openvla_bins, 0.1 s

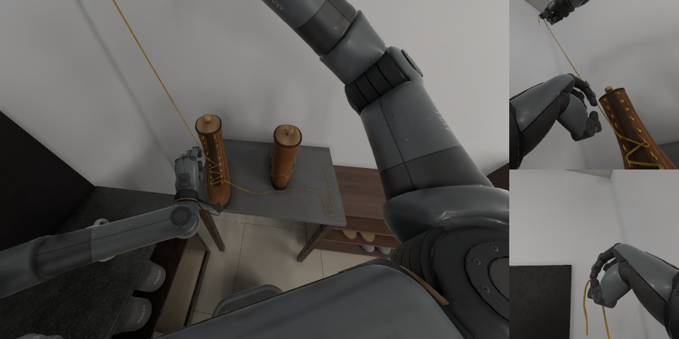R -277 -370 210, -94 34 -6, -30 -89 -33, 0, tips 17 38 108, 24 51 109, 6 45 65, -13 42 58. L -188 -39 576, -2 -46 89, 15 88 46, 2, tips 17 -33 107, 25 -59 109, 6 -44 75, -13 -40 66. Base. Camera 630, 0 -65 -76

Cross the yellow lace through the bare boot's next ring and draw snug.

128 128 128 128 128 128 1 128 128 128 128 128 128 128 128 128 128 128 128 131 129 138 121 129 115 5 128 128 128 128 128 128 128 128 128 128 128 128 128 128 128
